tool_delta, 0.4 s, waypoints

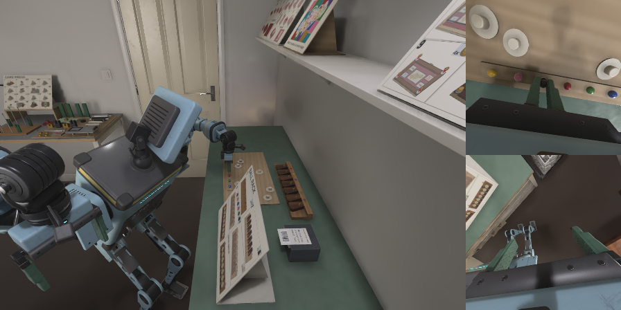R -318 408 292, 0 100 0, -47 0 -88, 110. L -27 757 1130, 0 100 2, 1 2 -100, 14. Base. Camera 793, 0 51 86, 100 0 0

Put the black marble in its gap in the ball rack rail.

R500500500 L537529457500500506486 B500500500
